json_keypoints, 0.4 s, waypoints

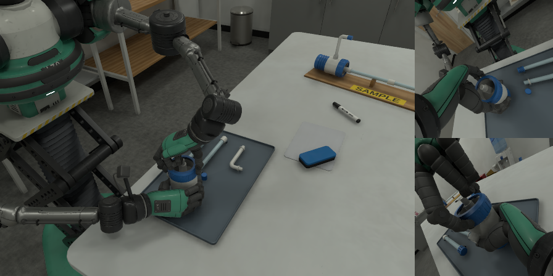R 492 34 52, -18 92 -34, 98 19 1, 44, tips 16 17 123, 21 76 124, 4 74 124, -13 79 121, -27 83 109. L 500 10 127, -1 -1 -100, 96 28 -1, 67, tips 15 -6 125, 24 -89 126, 5 -87 125, -10 -43 56, -22 -42 51. Base. Camera 858 -426 667, -42 66 -63, 86 51 -4
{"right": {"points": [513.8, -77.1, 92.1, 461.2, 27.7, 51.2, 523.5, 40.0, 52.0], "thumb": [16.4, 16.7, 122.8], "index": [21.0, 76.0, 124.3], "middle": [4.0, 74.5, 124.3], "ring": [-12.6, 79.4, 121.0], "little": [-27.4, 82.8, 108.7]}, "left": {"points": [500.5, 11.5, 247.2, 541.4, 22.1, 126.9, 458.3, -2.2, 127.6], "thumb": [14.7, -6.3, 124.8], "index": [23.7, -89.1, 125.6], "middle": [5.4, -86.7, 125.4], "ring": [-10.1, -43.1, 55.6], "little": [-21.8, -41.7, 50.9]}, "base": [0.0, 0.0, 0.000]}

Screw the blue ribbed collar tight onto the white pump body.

{"right": {"points": [513.9, -77.9, 91.8, 468.6, 28.4, 51.1, 516.3, 37.8, 51.9], "thumb": [18.6, 63.0, 106.6], "index": [20.4, 50.5, 119.0], "middle": [4.8, 58.9, 117.8], "ring": [-12.1, 70.3, 119.6], "little": [-27.4, 80.3, 108.9]}, "left": {"points": [499.4, 11.4, 246.9, 534.4, 9.8, 126.5, 462.3, 12.2, 127.2], "thumb": [17.2, -42.8, 118.6], "index": [21.9, -68.3, 124.4], "middle": [6.0, -68.3, 122.0], "ring": [-10.2, -43.5, 55.4], "little": [-21.3, -41.2, 51.8]}, "base": [0.0, -0.1, 0.000]}
